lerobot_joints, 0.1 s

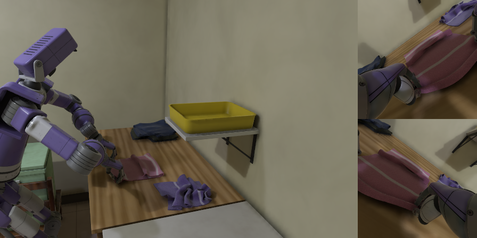R joints 85 40 -102 121 14 -78 96, 421 -76 16, 1 1 -100, 100 1 1, 0, tips 19 46 120, 23 59 125, 4 55 123, -13 55 122. L joints 78 54 -94 125 12 -71 89, 414 153 16, 0 0 -100, -100 -1 0, 0, tips 16 -47 119, 22 -60 125, 3 -58 124, -13 -56 122. Torso joints 425. Base. Camera 295 -1296 731, 34 89 -30, 94 -34 4
{"right_j1.pos": 85.5, "right_j2.pos": 39.6, "right_j3.pos": -101.8, "right_j4.pos": 121.1, "right_j5.pos": 13.9, "right_j6.pos": -78.4, "right_j7.pos": 96.5, "right_grip.pos": 0, "right_thumb_x.pos": 18.7, "right_thumb_y.pos": 45.7, "right_thumb_z.pos": 119.7, "right_index_x.pos": 22.6, "right_index_y.pos": 59.2, "right_index_z.pos": 125.0, "right_middle_x.pos": 3.9, "right_middle_y.pos": 55.1, "right_middle_z.pos": 122.9, "right_ring_x.pos": -12.9, "right_ring_y.pos": 55.4, "right_ring_z.pos": 121.6, "left_j1.pos": 77.9, "left_j2.pos": 54.5, "left_j3.pos": -93.6, "left_j4.pos": 125.3, "left_j5.pos": 12.2, "left_j6.pos": -71.0, "left_j7.pos": 88.9, "left_grip.pos": 0, "left_thumb_x.pos": 15.7, "left_thumb_y.pos": -47.0, "left_thumb_z.pos": 119.3, "left_index_x.pos": 22.4, "left_index_y.pos": -59.8, "left_index_z.pos": 124.8, "left_middle_x.pos": 3.1, "left_middle_y.pos": -57.6, "left_middle_z.pos": 123.8, "left_ring_x.pos": -13.0, "left_ring_y.pos": -55.9, "left_ring_z.pos": 122.0, "t1.pos": 425.4, "forward.pos": 0.0, "left.pos": 0.0, "turn_left.pos": 0.0}

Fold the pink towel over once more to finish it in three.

{"right_j1.pos": 85.5, "right_j2.pos": 39.3, "right_j3.pos": -101.7, "right_j4.pos": 120.5, "right_j5.pos": 14.3, "right_j6.pos": -78.1, "right_j7.pos": 96.2, "right_grip.pos": 0, "right_thumb_x.pos": 20.7, "right_thumb_y.pos": 75.7, "right_thumb_z.pos": 101.7, "right_index_x.pos": 19.5, "right_index_y.pos": 33.4, "right_index_z.pos": 112.9, "right_middle_x.pos": 4.6, "right_middle_y.pos": 47.5, "right_middle_z.pos": 119.7, "right_ring_x.pos": -12.9, "right_ring_y.pos": 53.4, "right_ring_z.pos": 121.6, "left_j1.pos": 77.8, "left_j2.pos": 54.2, "left_j3.pos": -93.7, "left_j4.pos": 124.5, "left_j5.pos": 12.4, "left_j6.pos": -70.7, "left_j7.pos": 88.7, "left_grip.pos": 0, "left_thumb_x.pos": 20.9, "left_thumb_y.pos": -75.0, "left_thumb_z.pos": 102.1, "left_index_x.pos": 19.6, "left_index_y.pos": -34.8, "left_index_z.pos": 113.5, "left_middle_x.pos": 5.1, "left_middle_y.pos": -46.6, "left_middle_z.pos": 118.9, "left_ring_x.pos": -13.0, "left_ring_y.pos": -53.9, "left_ring_z.pos": 122.0, "t1.pos": 425.1, "forward.pos": 0.0, "left.pos": 0.1, "turn_left.pos": 0.0}
